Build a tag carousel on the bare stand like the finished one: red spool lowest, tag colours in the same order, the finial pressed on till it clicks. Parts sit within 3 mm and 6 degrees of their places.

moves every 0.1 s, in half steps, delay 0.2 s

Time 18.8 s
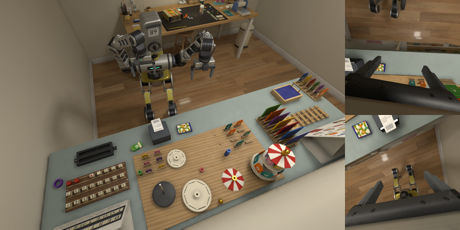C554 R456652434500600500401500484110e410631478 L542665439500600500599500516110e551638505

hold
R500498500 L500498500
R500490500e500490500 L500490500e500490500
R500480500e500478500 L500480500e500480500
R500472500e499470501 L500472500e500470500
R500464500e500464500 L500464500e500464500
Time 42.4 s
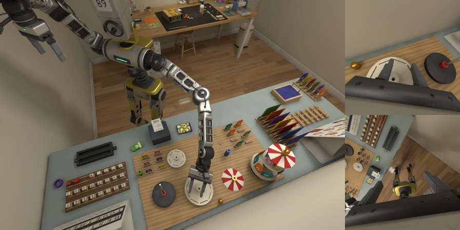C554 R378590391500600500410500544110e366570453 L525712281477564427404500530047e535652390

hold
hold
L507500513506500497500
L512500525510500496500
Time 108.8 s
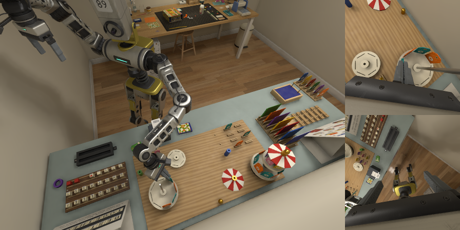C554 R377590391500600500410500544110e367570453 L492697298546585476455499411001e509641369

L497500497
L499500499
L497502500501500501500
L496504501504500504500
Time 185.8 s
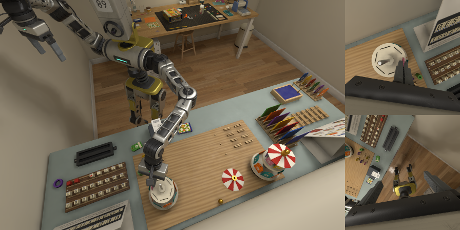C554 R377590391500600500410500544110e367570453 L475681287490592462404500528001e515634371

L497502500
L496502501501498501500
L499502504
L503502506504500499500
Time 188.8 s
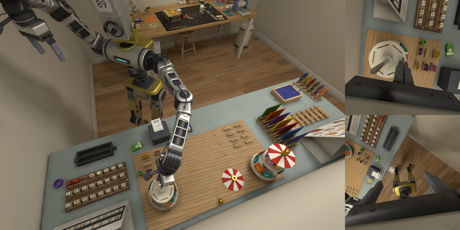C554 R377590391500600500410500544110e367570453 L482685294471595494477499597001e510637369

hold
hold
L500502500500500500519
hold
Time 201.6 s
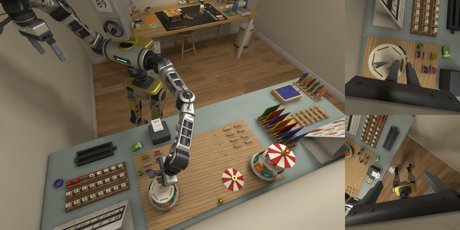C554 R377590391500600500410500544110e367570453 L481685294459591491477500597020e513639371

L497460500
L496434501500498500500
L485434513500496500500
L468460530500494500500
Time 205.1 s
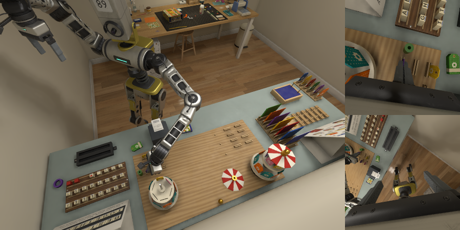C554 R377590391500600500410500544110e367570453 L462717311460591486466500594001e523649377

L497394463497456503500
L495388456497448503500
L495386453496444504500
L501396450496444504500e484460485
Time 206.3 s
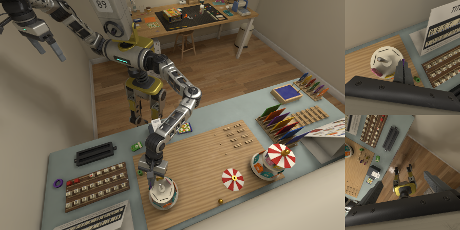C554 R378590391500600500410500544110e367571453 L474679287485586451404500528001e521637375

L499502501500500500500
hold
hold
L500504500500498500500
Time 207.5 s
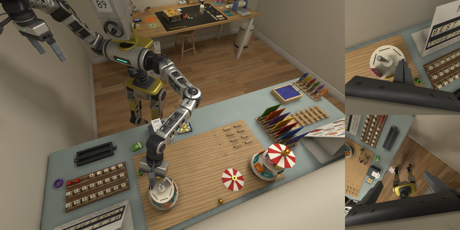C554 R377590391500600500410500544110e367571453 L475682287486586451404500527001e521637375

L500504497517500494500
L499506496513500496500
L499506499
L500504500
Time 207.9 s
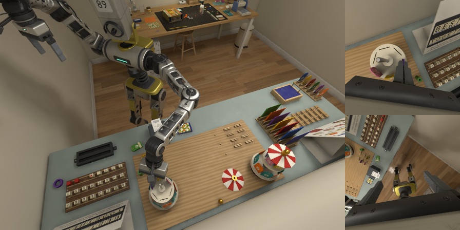C554 R377590391500600500410500544110e367571453 L475682287488590458404500527001e517637373

L500502500
hold
hold
L500504500
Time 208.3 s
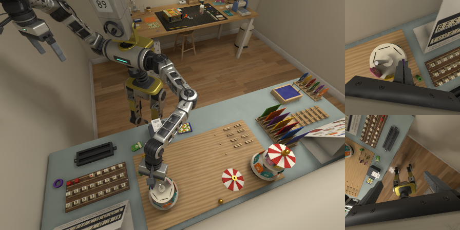C554 R377590391500600500410500544110e367571453 L475683287489591459404500527001e516637372

L500508497500502500500
L500508500500510500500
L502502507500520500500
L504500513500532500500
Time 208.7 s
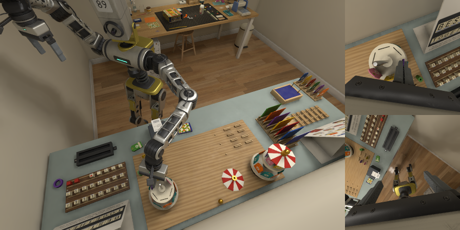C554 R377590391500600500410500544110e367571453 L475685286488591460404500528001e516637372

L507500515500544500500
L510500518501556501500
L514500520501564501500
L516500518500570500500
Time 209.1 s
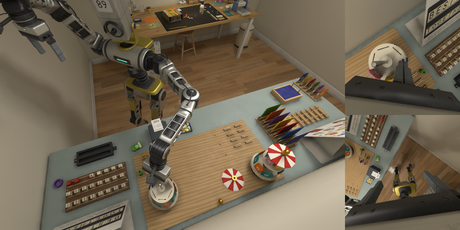C554 R377590391500600500410500544110e367571453 L476685289478591464416500554001e519638373

L519500515500570500500
L517500511500560500500
L514500508500550500500
L511500505500538500500
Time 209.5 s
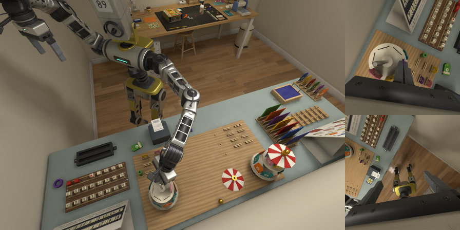C554 R377590391500600500410500544110e367571453 L479685293463591480452500588001e519639374

L507498504500526500500
L504498501500514500500
L503500500
hold
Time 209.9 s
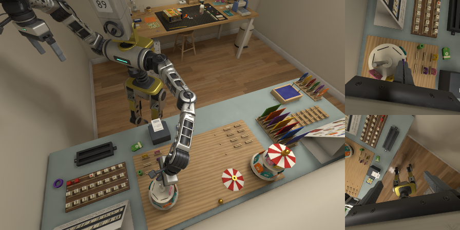C554 R377590391500600500410500544110e367571453 L482685294459591491477499597001e514639371

hold
L500500500499500499519
hold
L500500500500500500500
hold
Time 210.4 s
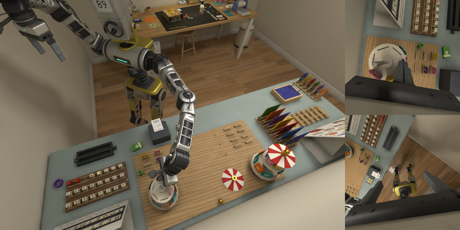C554 R377590391500600500410500544110e367571453 L482685294459591490477500597001e514639371

L500494500
L500482500
L501460501
L499434504500498500500
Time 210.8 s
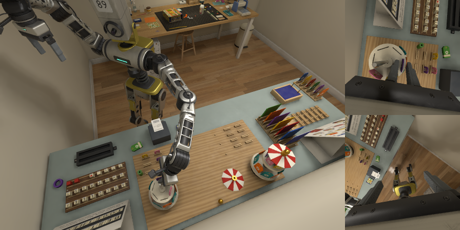C554 R377590391500600500410500544110e367571453 L482684294459591490477500597020e514639371

L495428523
L489446551500496500500
L487484574500494500500
L484528585
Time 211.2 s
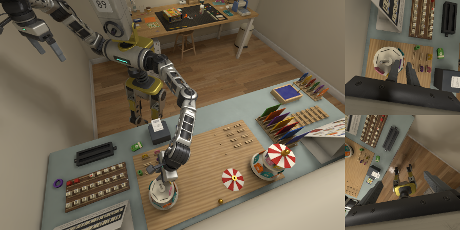C554 R377590391500600500410500544110e367571453 L481672296459591490476500597020e516635372

L483564584501496501500
L484586579501494501500
L484596577
L484598574501496501500
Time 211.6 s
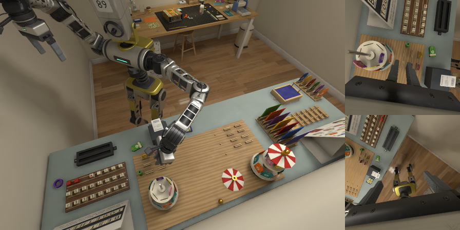C554 R377590391500600500410500544110e367571453 L478676313460591488472501596020e532637383

L485596572501496501500
L487596571501496501500
L488580561501496501500
L492556543
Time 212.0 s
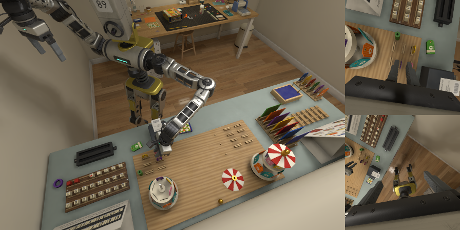C554 R377590391500600500410500544110e367571453 L474697329460591486469501595020e541639393

L496532524500498500500
L499514510
hold
hold
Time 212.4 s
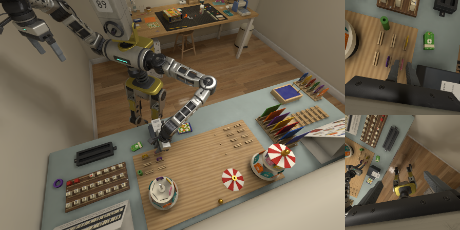C554 R377590391500600500410500544110e367571453 L472710339460591486466500594020e543640397

L500506500
L500516500
L500528500
L500532500
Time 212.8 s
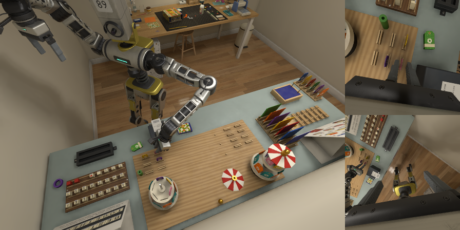C554 R377590391500600500410500544110e367571453 L472711339460591486466500594020e543640397

L500526500
L500516500
L500508500
hold
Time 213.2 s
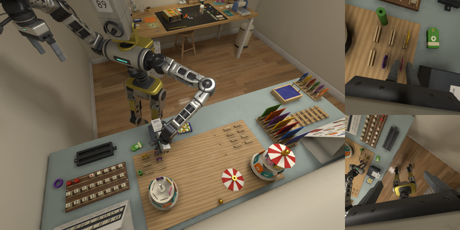C554 R377590391500600500410500544110e367571453 L472717339460591486466500594020e542641395

hold
L500500500501500499480
hold
hold
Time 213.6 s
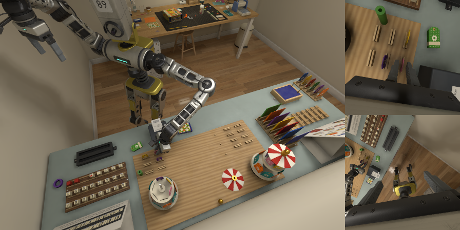C554 R377590391500600500410500544110e367571453 L472718339460591486466500594015e542642395

hold
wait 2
L499486501
L497468497499498501500
L491438489499488501500
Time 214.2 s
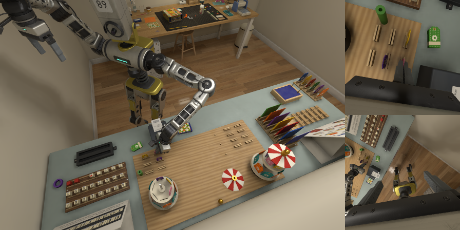C554 R377590391500600500410500544110e367571453 L472718339461591486466500594001e541642395

L487412479500478503500
L481394471500470503500
L478386468500464503500e494486489
L475386462497462503500e487486476
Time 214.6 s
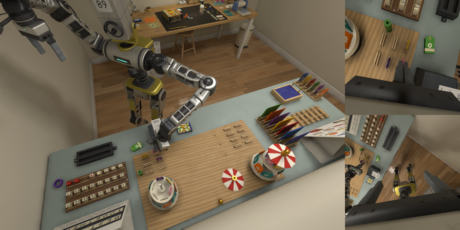C554 R377590391500600500410500544110e367571453 L471705337461590482458500591001e542640396

L474396452497462503500e477490466
L471428433497462503500e461496448
L469462408497462503500e445498439
L479484393497462503500
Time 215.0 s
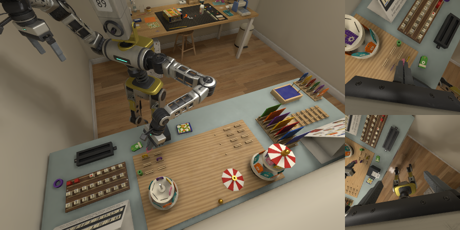C554 R377590391500600500410500544110e367570453 L465679326466589469432500573001e537637388

L496496390496462501500
L528500391496462501500
L555504397496462501500
L561514417494466500500
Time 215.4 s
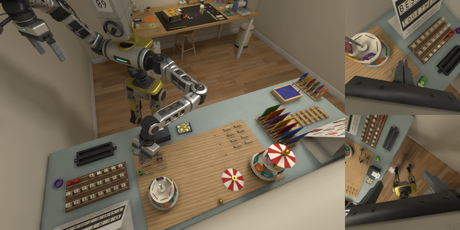C554 R377590391500600500410500544110e367570453 L462675307474588460416500554001e527637379

L550524437494472500500
L529526464496482501500
L513522487497492500500
hold
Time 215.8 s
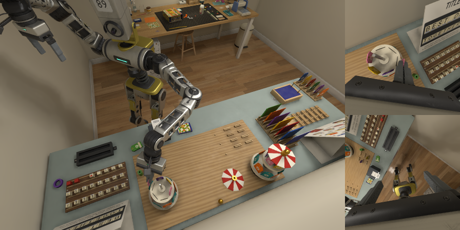C554 R378590391500600500410500544110e367570453 L473678288484587453405500531001e520638374

L501504501
hold
hold
L503500500500498500500
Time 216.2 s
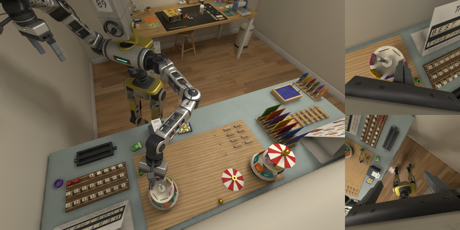C554 R377590391500600500410500544110e367570453 L474681287486586451404500528001e520639374

L506500500
L504504499
L501510499
hold
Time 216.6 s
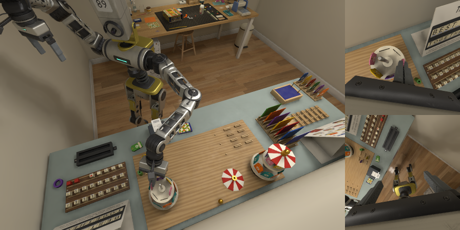C554 R377590391500600500410500544110e367570453 L475681287487586451404500527001e520639375

L499504501
L496502501
hold
L500502503503500500500
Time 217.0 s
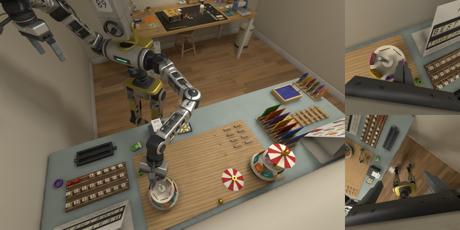C554 R377590391500600500410500544110e367570453 L475682287487586451404500527001e520640375

L503502506504500499500
L501504501511500497500
L500506497517500494500
L500506497513498496500
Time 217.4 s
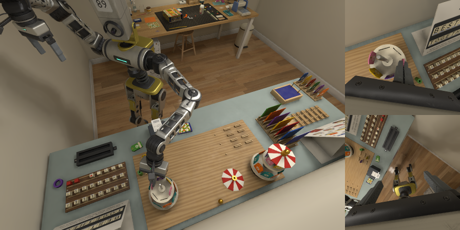C554 R377590391500600500410500544110e367570453 L475683287487587453404500527001e519639374

L500506497
L500506500
hold
hold
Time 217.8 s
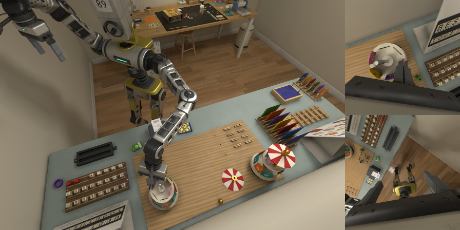C554 R377590391500600500410500544110e367570453 L475683287489591460403500526001e516639372

hold
hold
L500504497
L500508497500502500500
